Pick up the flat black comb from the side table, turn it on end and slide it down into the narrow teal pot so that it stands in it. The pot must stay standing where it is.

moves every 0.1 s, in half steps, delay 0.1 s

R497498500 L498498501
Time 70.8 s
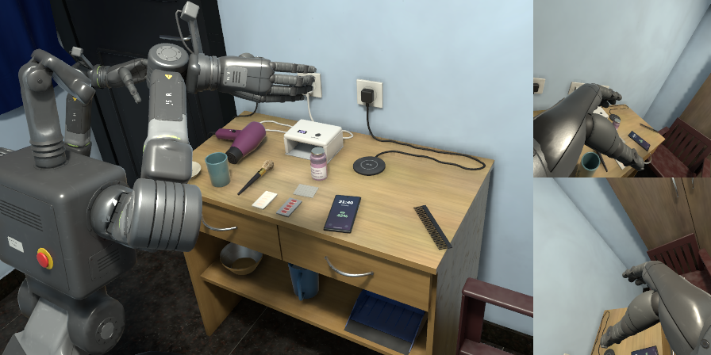C534 R496597494560533573576503436096t515488623i521606624m504606625r487607622l472604602e449608403 L410637583569534436428530438096t515512623i521394624m504394625r487393622l472396602e331702591

Rm500498500
Ri498500500m500481499r500489501l500498501
Ri496500500m500456485r500458494l502476507
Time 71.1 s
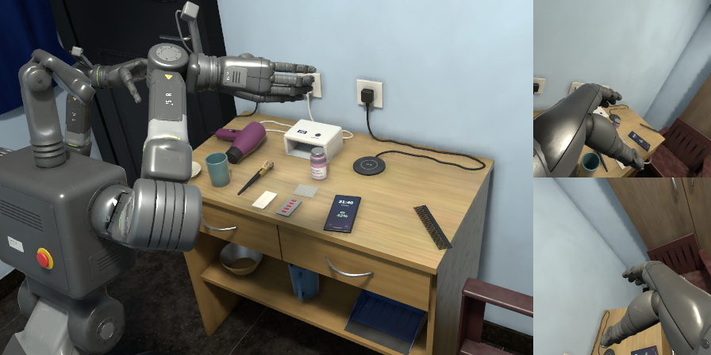C534 R496597494560533573576503436096t515488623i521606624m504605625r487606622l472604602e449608403 L410637583569534436427530438096t515512623i521394624m504394625r487393622l472396602e331702591

Ri495500500m502444462r502436467l506446496
Rm502458456r503448447l507438468
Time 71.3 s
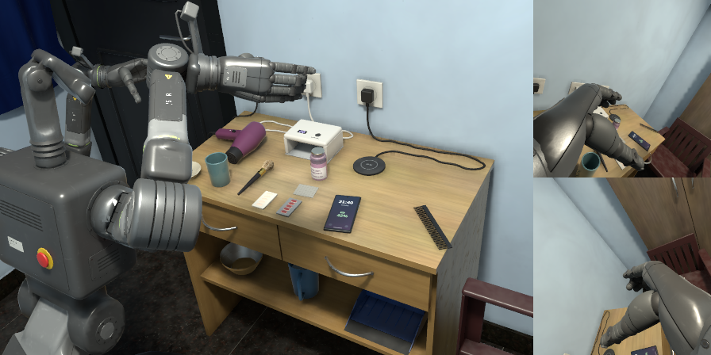C534 R496597494560533573576503436086t515488623i518605624m504573618r487578620l473590608e449608403 L410637583569534436427530438096t515512623i521394624m504394625r487393622l472396602e331702591

R498498501i498500500m502481468r502475456l504462454
Rl502488462
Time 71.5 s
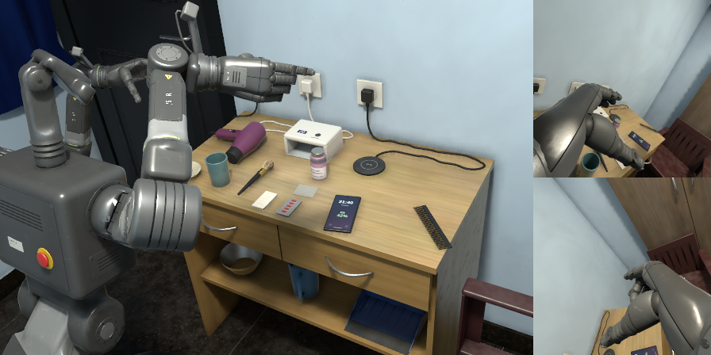C534 R496597494560533573576503436072t515488623i516604624m506545586r490540581l478542587e449608403 L410637583569534436428530438096t515512623i521394624m504394625r487393622l472396602e331702591

Rm500499494l500500484
Ri500499500m500500495r500501495l501500494
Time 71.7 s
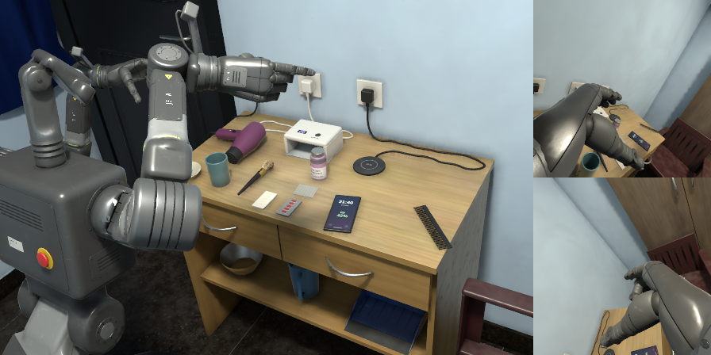C534 R496597494560533573576503436071t515488623i516605624m506543579r490539571l478539563e449608403 L410637583569534436428530438096t515512623i521394624m504394625r487393622l472396602e331702591

R507506503497498500500t500506501i499494501
R520520508491496501500t500511501i499489501
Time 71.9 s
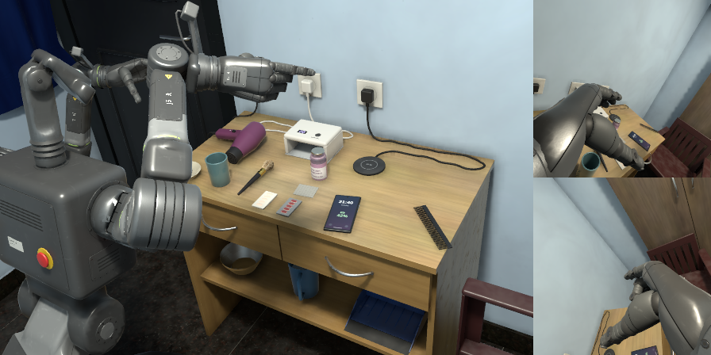C534 R496597494560533573576503436071t515488623i516604624m506543575r490539568l479539560e449608403 L410637583569534436428530438096t515512623i521394624m504394625r487393622l472396602e331702591

R535538514486494505500t500512501i500485498
R547552521482492506500t500511499i500486493
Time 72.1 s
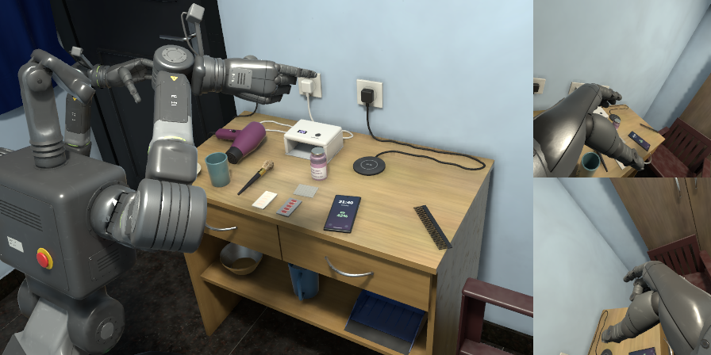C534 R499600495559536572578501437059t515496624i515596625m506543574r490540567l479539559e451609403 L409637583569534436428530438096t515512623i521394624m504394625r487393622l472396602e331702591

R557564525477490506500t500511494i500487486
R566574527475488506500t500513486i501490485
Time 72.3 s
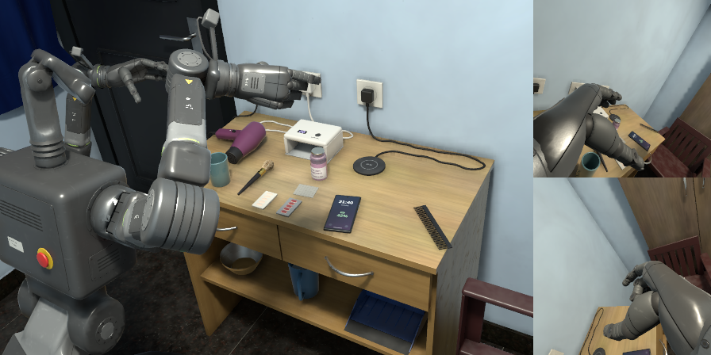C534 R504606497556542572579498439047t515503624i515585620m506543574r490540567l479539559e454610404 L410637583569534436428530438096t515512623i521394624m504394625r487393622l472396602e331702591

R570580529473486507500t500511484i500497492
R568584530473486507500t500505492i500501500
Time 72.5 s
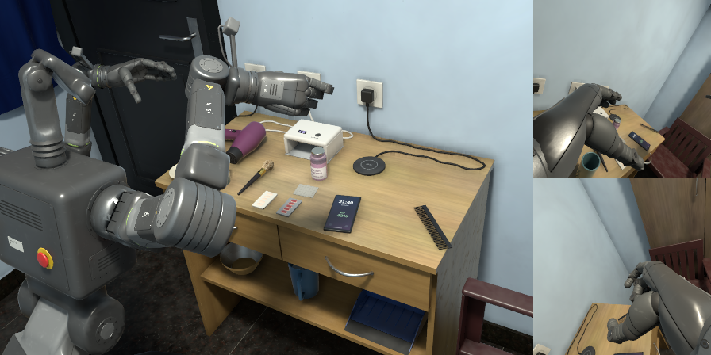C534 R511615500551550570582495443034t516512615i516578610m506543574r490540567l479539559e459612406 L410637583569534436428530438096t515512623i521394624m504394625r487393622l472396602e331702591

R567584528473488507500t500505499i501494497m500500499r500501498l500500499
R564586528473488507500t500501498i500498498m501500500r500500499l500500501e539512527
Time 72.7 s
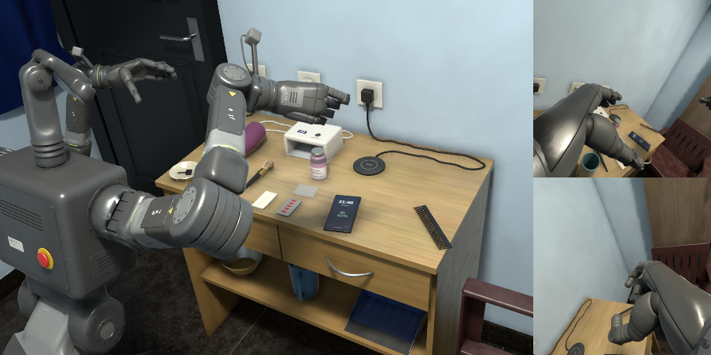C534 R518624503546558567585492448032t516515610i515580611m506543574r490540566l479539559e464615408 L410637583569535436428530438096t515512623i521394624m504394625r487393622l472396602e331702591

R564586528473488507500t500503499i500496499m500500499r500500499l500501500e536508531
R561586528473488507500t500499497i499503500m500500501r500500501l500500501e536508533
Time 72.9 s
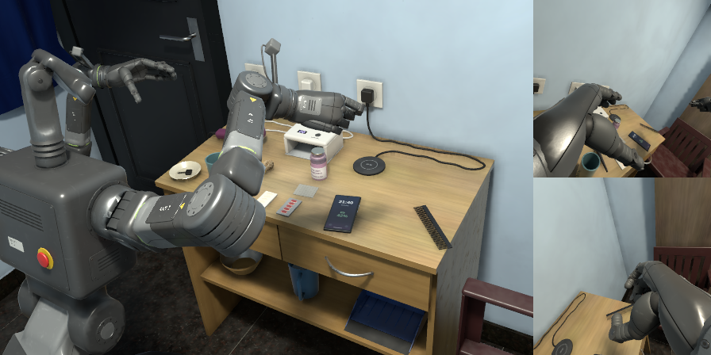C534 R525633506542566563588489453027t516517609i516576608m506543574r490540565l479539559e468617410 L410637583569535436428530438096t515512623i521394624m504394625r487393622l472396602e331701591

R561588528473486507500i500502499e539508538
R561588528473486507500e539508541
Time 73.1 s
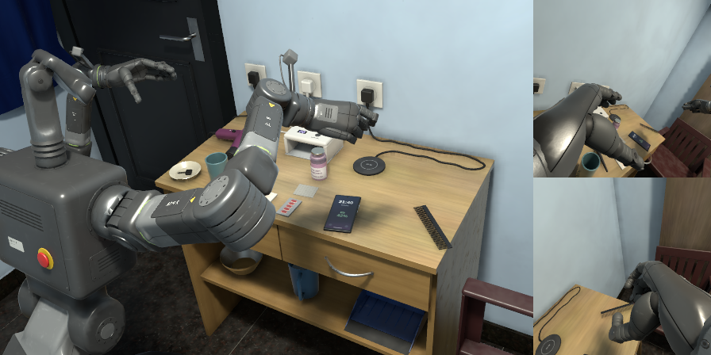C534 R531643509537573558590487458028t516517608i516577608m506543574r490540566l479539560e472617414 L410637584569534436428530438096t515512623i521394624m504394625r487393622l472396602e331702591

R561588528473486507500e539504548
R560590529473488507500e538502557
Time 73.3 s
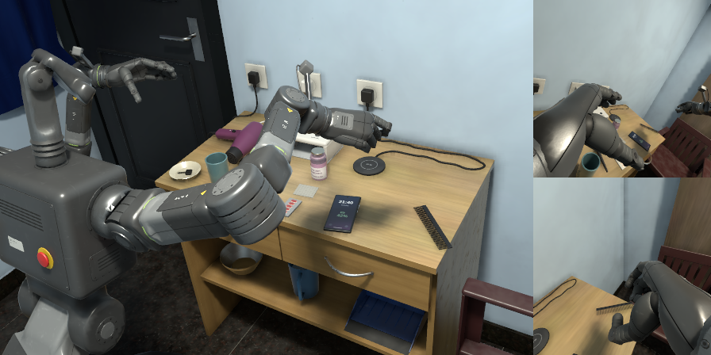C534 R538652512532579552592486464029t516516607i516578607m506543574r490540566l478539560e476618418 L410637583569535436428530438096t515512623i521394624m504394625r487393622l472396602e331701591

R560586529473486507500e535496563
R559588527470486506500
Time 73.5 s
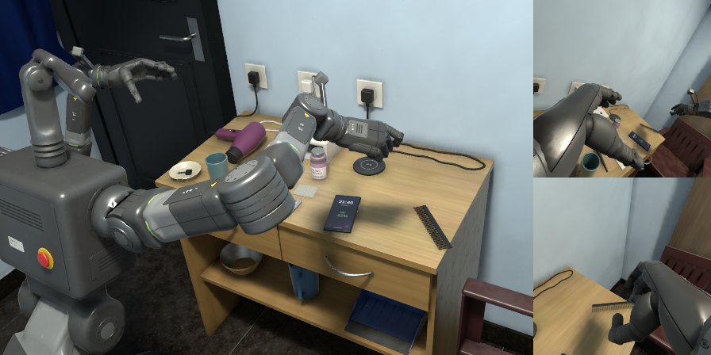C534 R544662514528585546594485470030t516516607i516578607m506543574r490540566l478539560e480618424 L410637584569535436428530438096t515512623i521394624m504394625r487393622l472396602e331702591

R557588528470486506500
R557592528470486506500
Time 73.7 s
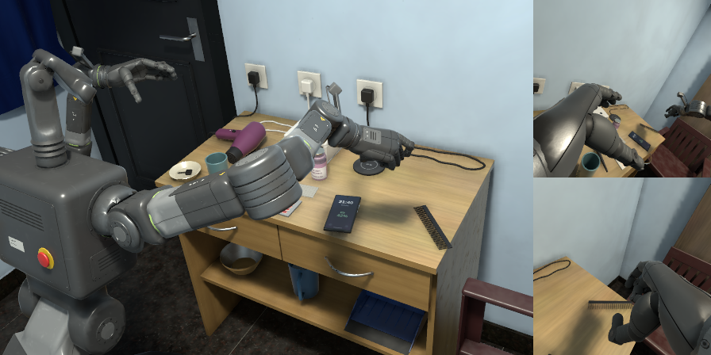C534 R550672517523590537596485476030t516516607i516578607m506543574r490540566l478539560e483618431 L410637584569534436428530438096t515512623i521394624m504394625r487393622l472396602e331702591

R556592531469484508500
R555590529467484509500
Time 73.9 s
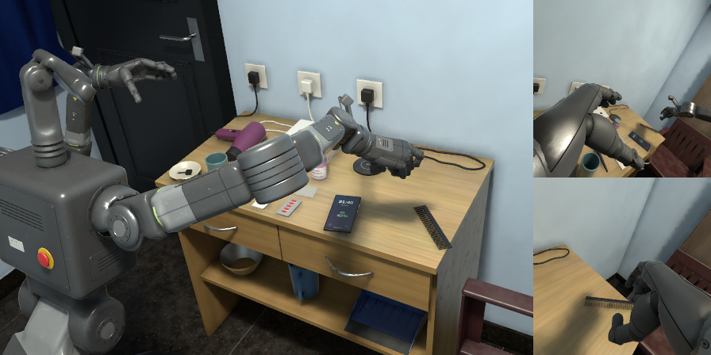C534 R556682519519594528597485483030t516516607i516578607m506543574r490540566l478539560e487617439 L410637584569535436428530438096t515512623i521394624m504394625r487393622l472396602e331702591

R552588529467484509500
R550586528467484509500
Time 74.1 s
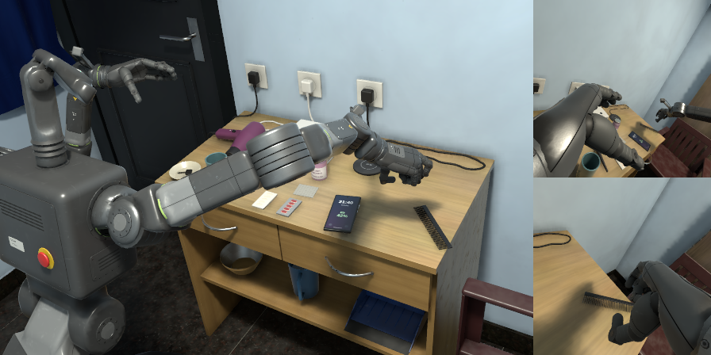C534 R562692521514597517599487490030t516516607i516578607m506543574r490540566l478539560e490618450 L410637584569535436428530438096t515512623i521394624m504394625r487393622l472396602e331702591

R547580528467482509500 L496498498
R541574527467482509500
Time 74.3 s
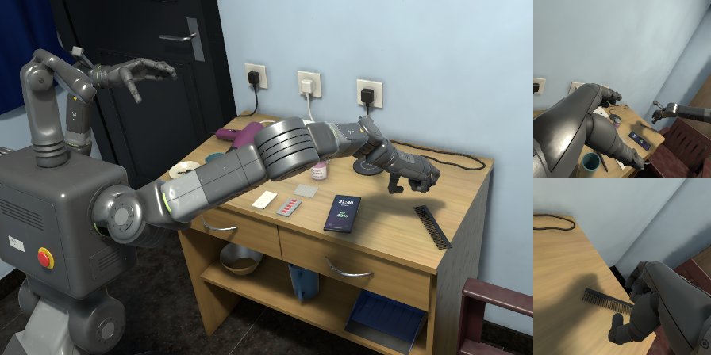C534 R567702523510599506599490497030t516516607i516578607m506543574r490540566l478539560e493622460 L410637584569535436428530438096t515512623i521394624m504394625r487393622l472396602e331701591

R533562523470484506500
R525550521473486507500
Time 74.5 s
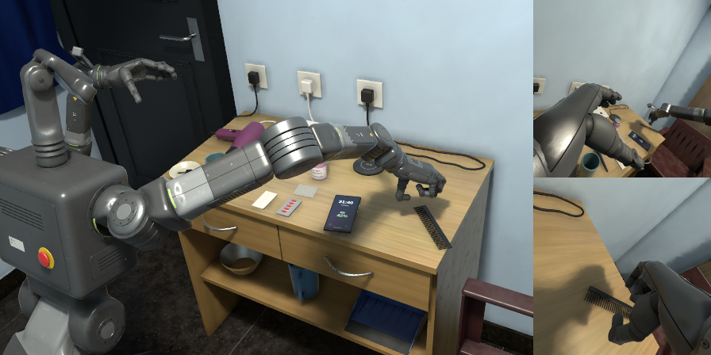C534 R571709525507600495600494505030t516516607i516578607m506543574r490540566l478539560e495627470 L410637583569535436428530438096t515512623i521394624m504394625r487393622l472396602e331702591

R518536514479490505500
R510526510483492504500
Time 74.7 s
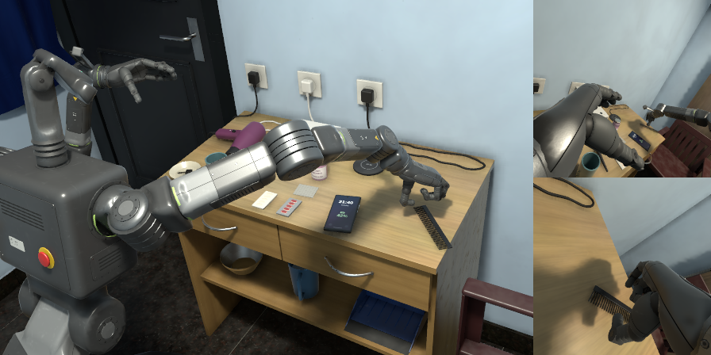C534 R574714527504599486599497510030t516516607i516578607m506543574r490540566l478539560e495633478 L410637583569535436428530438096t515512623i521394624m504394625r487393622l472396602e331702591

R505514507490494500500
hold
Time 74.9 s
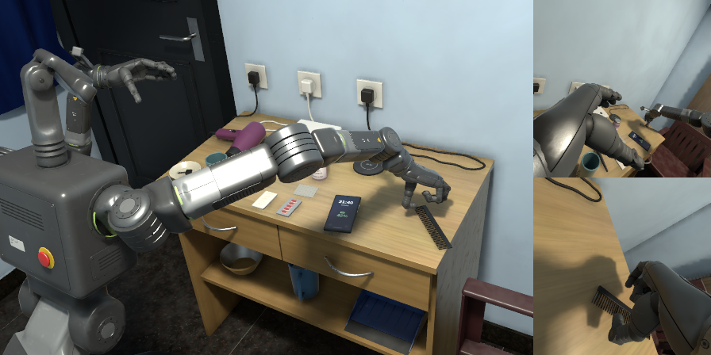C534 R575717528503598481599499512030t516516607i516578607m506543574r490540566l478539560e495638482 L410637583569535436428530438096t515512623i521394624m504394625r487393622l472396602e330702591

R497496500500500500500
hold
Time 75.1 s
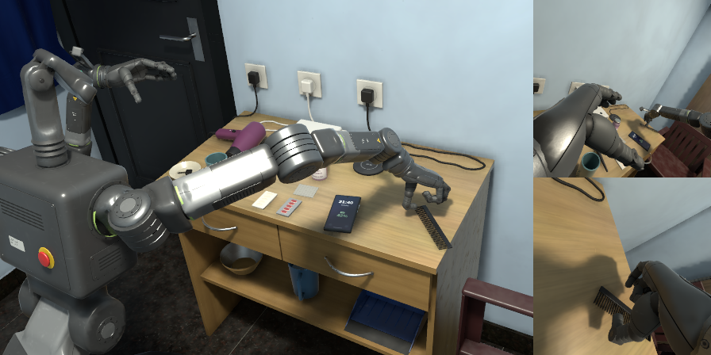C534 R575718528504598480599498513030t516516607i516578607m506543574r490540566l478539560e495639484 L410637583569534436428530438096t515512623i521394624m504394625r487393622l472396602e330702591

R499496498
hold
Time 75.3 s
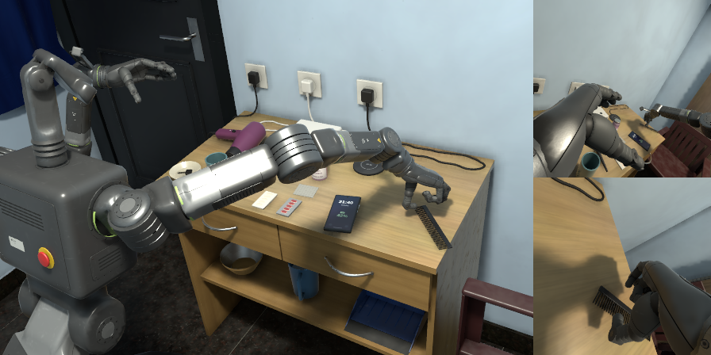C534 R575717528504598480599499513030t516516607i516578607m506543574r490540566l478539560e495639484 L410637583569534436428530438096t515512623i521394624m504394625r487393622l472396602e331702591

hold
hold
hold
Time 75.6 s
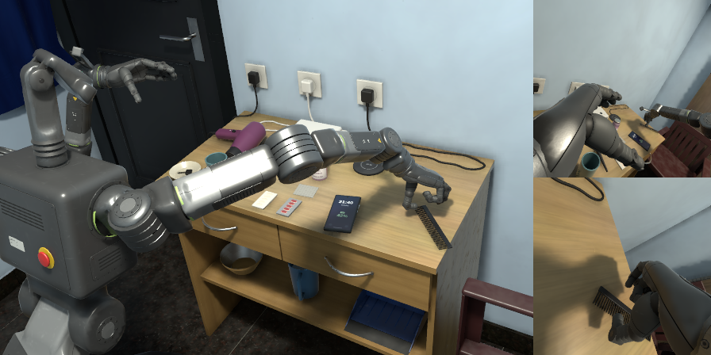C534 R575718528504598480599499513030t516516607i516578607m506543574r490540566l478539560e495639484 L410637583569534436427530438096t515512623i521394624m504394625r487393622l472396602e331702591

R494494499
R494492499
hold
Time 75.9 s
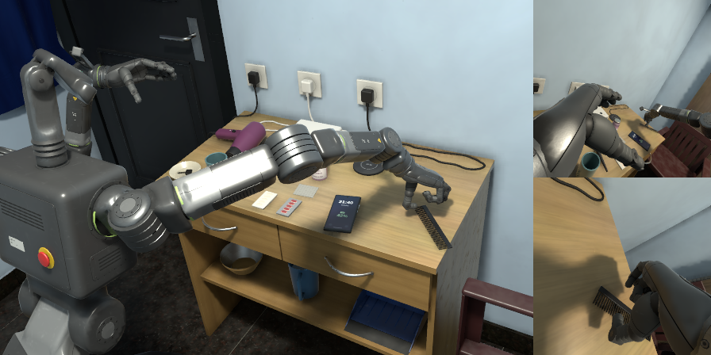C534 R575717528504598480599499513030t516516607i516578607m506543574r490540566l478539560e495639484 L410637583569534436427530438096t515512623i521394624m504394625r487393622l472396602e331702591

hold
hold
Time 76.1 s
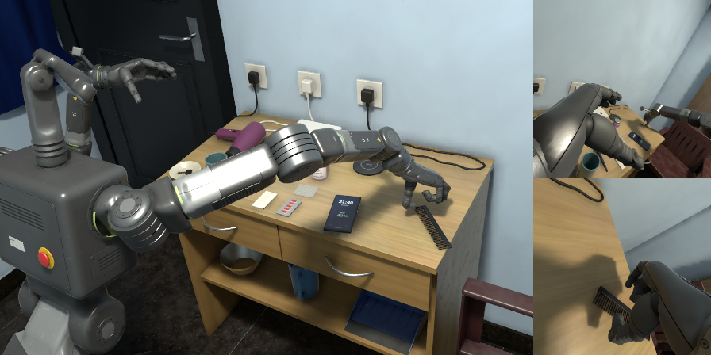C534 R575717528504598480599499513030t516516607i516578607m506543574r490540566l478539560e495639483 L410637583569534436427530438096t515512623i521394624m504394625r487393622l472396602e331702591

R496498498
R496502498
R496504498499500498500
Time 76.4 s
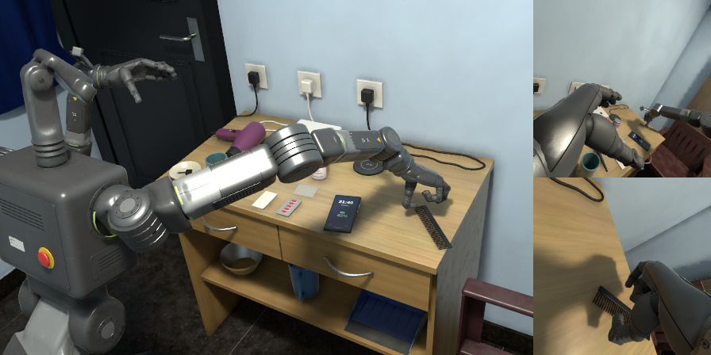C534 R575717528504598480599499513030t516516607i516578607m506543574r490540566l478539560e495639483 L410637583569534436427530438096t515512623i521394624m504394625r487393622l472396602e331702591

R496508501
R496508501
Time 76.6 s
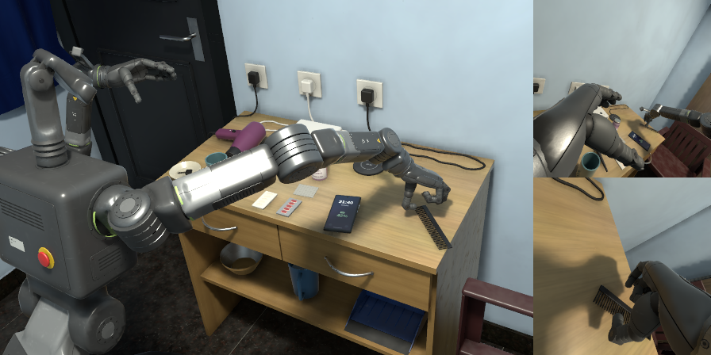C534 R575718527504598480599499513030t516516607i516578607m506543574r490540566l478539560e495639483 L410637583569534436427530438096t515512623i521394624m504394625r487393622l472396602e331702591

R497506500
R497506500
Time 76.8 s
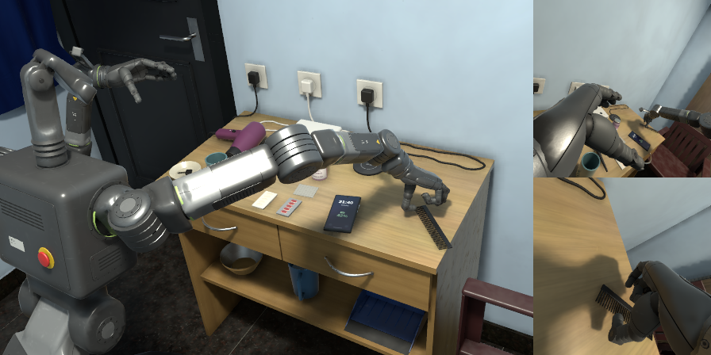C534 R575719528504598480599499513030t516516607i516578607m506543574r490540566l478539560e495639484 L410637583569534436427530438096t515512623i521394624m504394625r487393622l472396602e331702591

R497506500
R496508498
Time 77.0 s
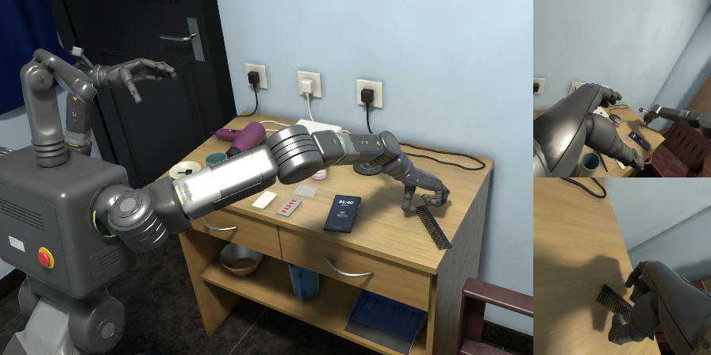C534 R575720528504598480599498513030t516516607i516578607m506543574r490540566l478539560e495640484 L410637583569534436427530438096t515512623i521394624m504394625r487393622l472396602e331702591

R496506498
R497508500
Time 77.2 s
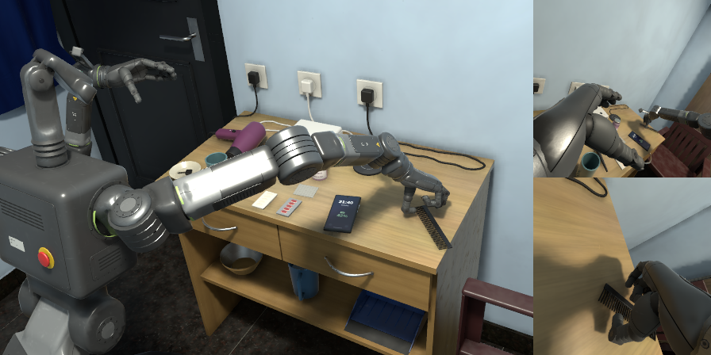C534 R575721528504598480599498513030t516516607i516578607m506543574r490540566l478539560e495641484 L410637583569534436427530438096t515512623i521394624m504394625r487393622l472396602e331702591

R497508500
R497508500
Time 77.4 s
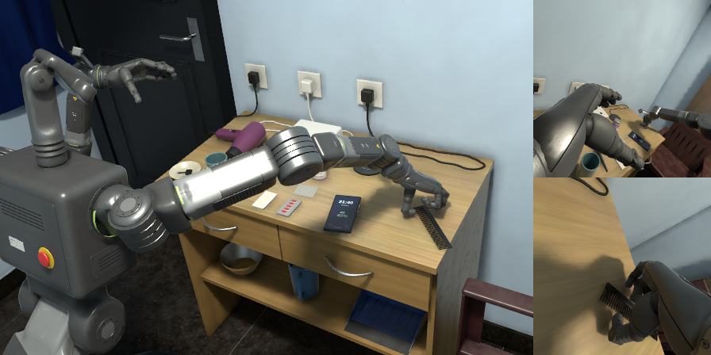C534 R575722528504598480599498513030t516516607i516578607m506543574r490540566l478539560e495641485 L410637583569534436428530438096t515512623i521394624m504394625r487393622l472396602e331702591

R497506500
R497506500
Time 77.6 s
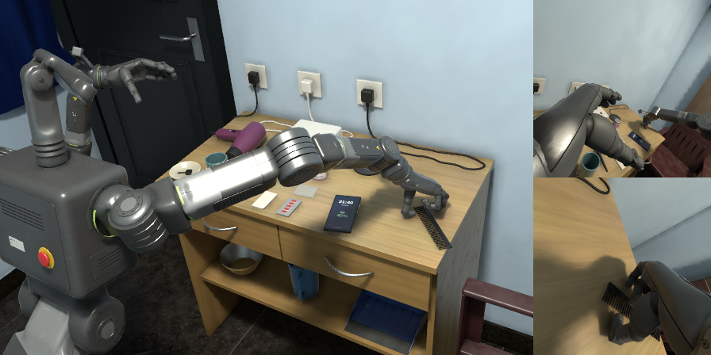C534 R574724528504598480599498513030t516516607i516578607m506543574r490540566l478539560e495642485 L410637583569534436428530438096t515512623i521394624m504394625r487393622l472396602e331702591

R497506500
R497496500
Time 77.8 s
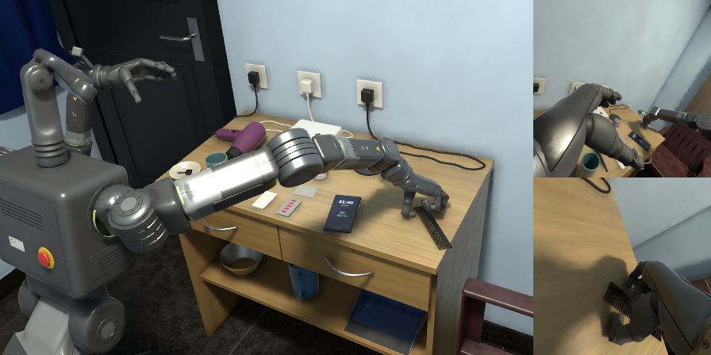C534 R574724528504598480599498513030t515516607i516578607m506543574r490540566l478539560e495642485 L410637583569534436428530438096t515512623i521394624m504394625r487393622l472396602e331702591

Rt501500500
hold
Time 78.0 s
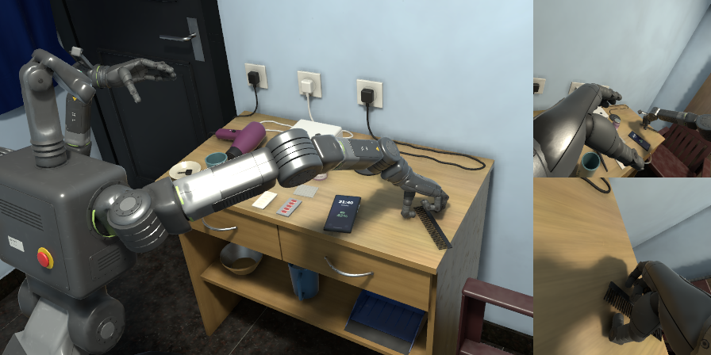C534 R574724528504598480599499513029t515516607i516578607m506543574r490540566l478539560e495643485 L409637583569534436428530438096t515512623i521394624m504394625r487393622l472396602e330702591

hold
hold
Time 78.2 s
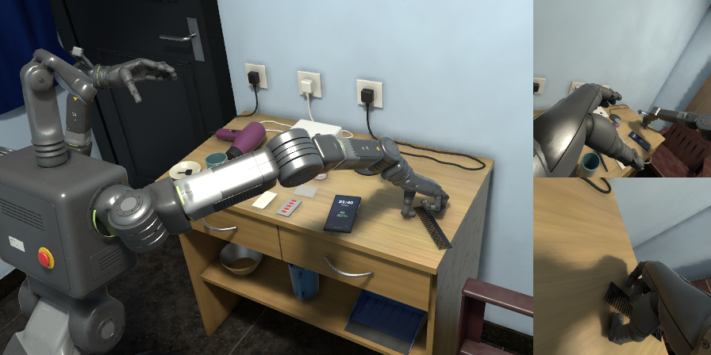C534 R574724528504598480599499513029t516516607i516578607m506543574r490540566l478539560e495642485 L410637583569534436427530438096t515512623i521394624m504394625r487393622l472396602e331702591

hold
Rt501503499i501496500
Rt501504499i501495500
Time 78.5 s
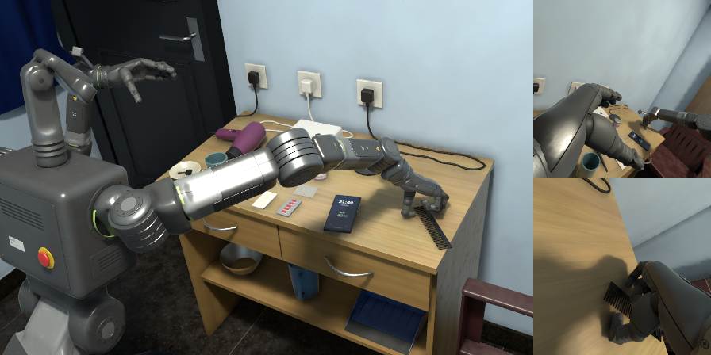C534 R574724528504598480599499513029t516516607i516578607m506543574r490540566l478539560e495642485 L410637583569534436427530438096t515512623i521394624m504394625r487393622l472396602e331702591

Rt501506499
Ri500495500
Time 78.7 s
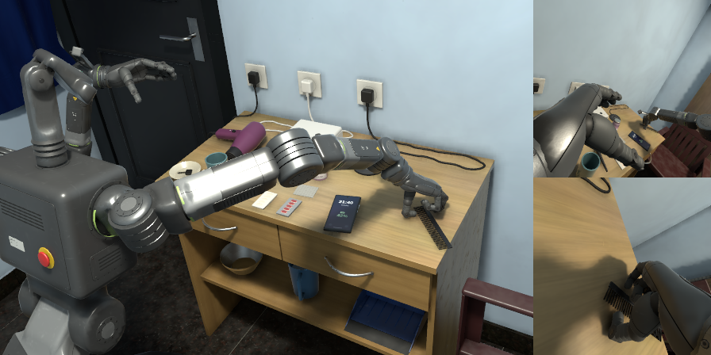C534 R574724528504598480599498513025t517519606i517574607m506543574r490540566l478539560e495642485 L410637583569534436427530438096t515512623i521394624m504394625r487393622l472396602e331702591

Rt500503500i500495500
Ri500495500
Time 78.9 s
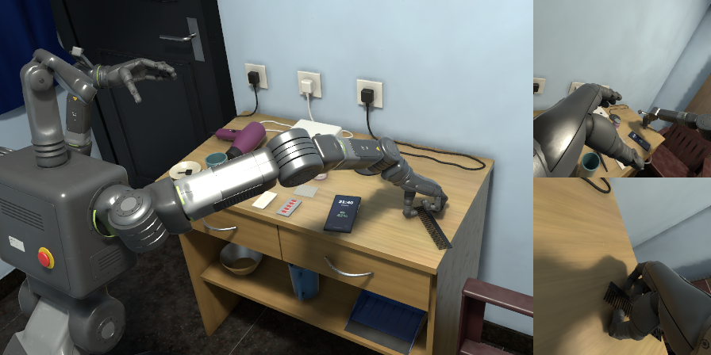C534 R574724528504598480599498513020t517522606i517572607m506543574r490540566l478539560e495642485 L410637583569534436428530438096t515512623i521394624m504394625r487393622l472396602e331702591

Ri500495500
Rt500503500i500495500
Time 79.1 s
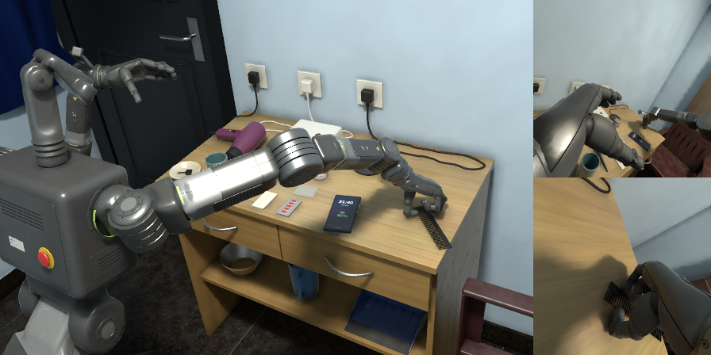C534 R574724528504598480599498513018t517523606i517569607m506543574r490540566l478539560e495642485 L410637583569534436428530438096t515512623i521394624m504394625r487393622l472396602e331702591

Ri501495500
Rt500501500i500499500
Rt500503499i500497498m500500497r500500498l500500498
R496500498r500500497l501500497
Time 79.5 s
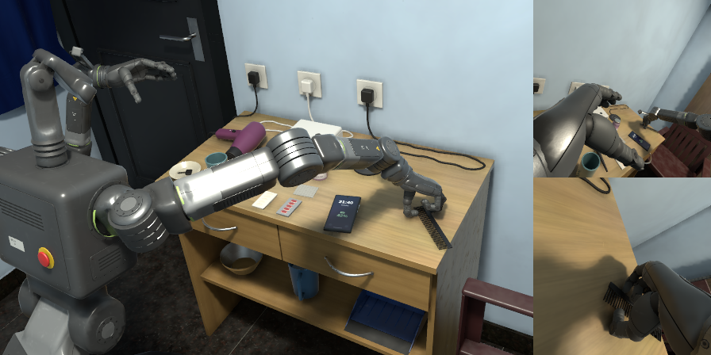C534 R574724528504598480599498513017t517523607i517567608m506543574r490540566l478539560e495642485 L410637583569534436428530438096t515512623i521394624m504394625r487393622l472396602e331702591

Rt501504499i501495498m500500497
Ri501494498m500500497r500500497l501501497
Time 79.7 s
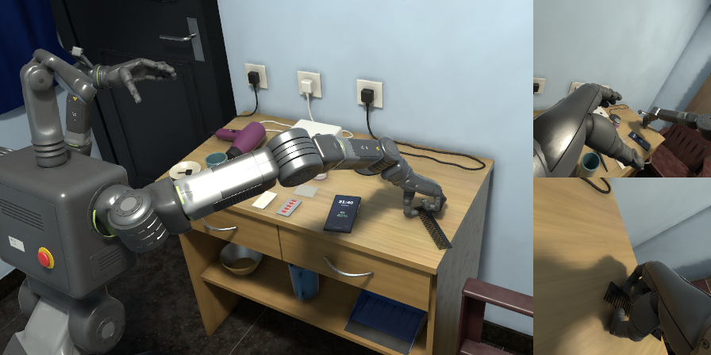C534 R574724528504598480599498513016t517524607i517568608m506543572r490540564l479539558e495642485 L410637583569534436428530438096t515512623i521394624m504394625r487393622l472396602e331702591

R499500498m500500497r500500497
Rm500500497l500500498
